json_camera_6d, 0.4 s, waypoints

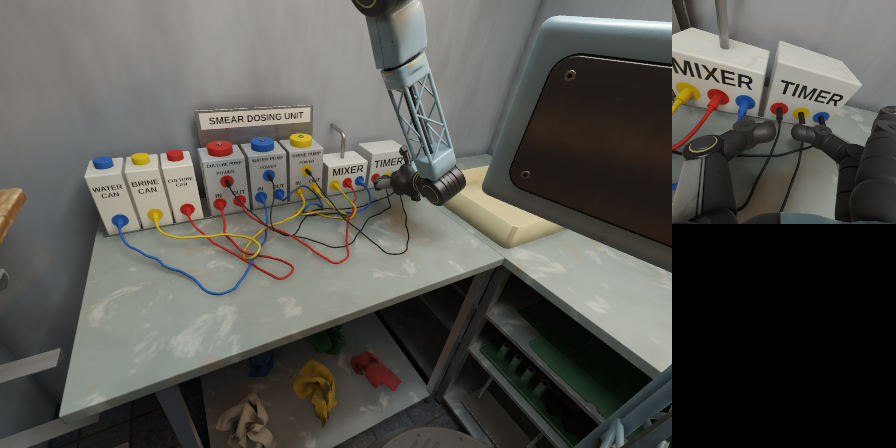R 175 -158 1038, -33 -22 92, 90 -37 24, 18, tips 0 -22 158, 30 122 159, 0 19 160, -30 124 157. Camera 1332, 7 -82 -56
{"arm": {"position": [0.175, -0.158, 1.038], "rotation": [-0.291, -0.902, -0.318, 0.898, -0.372, 0.236], "gripper": 0.018, "thumb": [0.000, -0.022, 0.158], "index": [0.030, 0.122, 0.159], "middle": [0.000, 0.019, 0.160], "ring": [-0.030, 0.124, 0.157]}}

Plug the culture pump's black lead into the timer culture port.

{"arm": {"position": [0.180, -0.160, 1.027], "rotation": [-0.290, -0.901, -0.321, 0.897, -0.373, 0.236], "gripper": 0.016, "thumb": [0.000, -0.021, 0.158], "index": [0.030, 0.126, 0.156], "middle": [0.000, 0.019, 0.160], "ring": [-0.030, 0.125, 0.157]}}
